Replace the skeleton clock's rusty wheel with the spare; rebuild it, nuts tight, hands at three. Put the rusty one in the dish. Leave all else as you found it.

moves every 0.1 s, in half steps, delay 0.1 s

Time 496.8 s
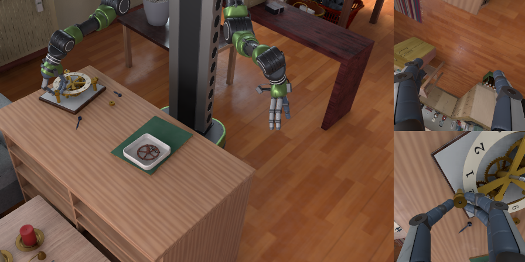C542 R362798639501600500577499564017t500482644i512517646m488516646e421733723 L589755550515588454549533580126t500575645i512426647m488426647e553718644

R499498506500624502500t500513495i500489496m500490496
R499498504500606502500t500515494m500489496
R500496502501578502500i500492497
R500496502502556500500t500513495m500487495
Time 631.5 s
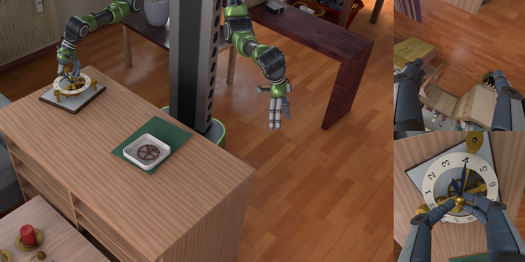C542 R374794661500600500572500569012t500484644i512514646m488513646e434740745 L589755550515588454549533580126t500575645i512426647m488426647e553718643

Rt500508497m500494498
Rt500509496i500491497m500492497
R499498504500526500500
R499498504500570500500i500492497
R499498504500606500500
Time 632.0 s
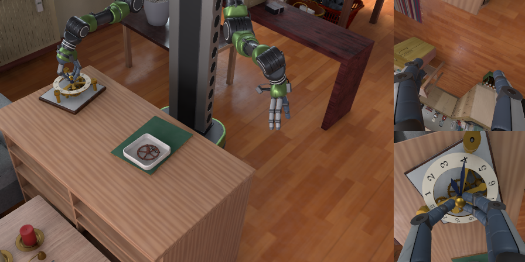C542 R374794661500600500575500567011t500484644i512513646m488513646e434740745 L589755550515588454549533580126t500575645i512426647m488426647e553718644

R499498504500626500500
R499496504500632502500t500512496i500492497m500492497
R499496504500634502500t500513495i500491497m500491497
R501496504500634502500t500515494i500490496m500490496
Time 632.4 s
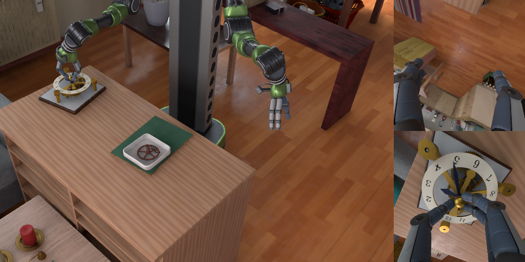C542 R374794661501600500600499502011t500484644i512512646m488512646e432739738 L589755550515588454549533580126t500575645i512426647m488426647e553718644

R501496504500634500500t500512496i500491497m500491497
R501496504502608500500t500506498i500496499m500495499
R501496504502564500500t500500499i500501500m500499500
R499498504502500500500t500499500i500502500m500501500
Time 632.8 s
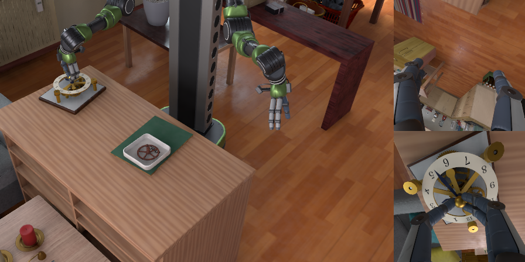C542 R374794661500600500568500426012t500484645i512512646m488514647e426735726 L589755550515588454549533580126t500575645i512426647m488426647e553718644

R500498502500494500500t500498500i500503500m500501499
Rt500497500i500504500m500502499
Rt500496500i500504500m500503499
hold
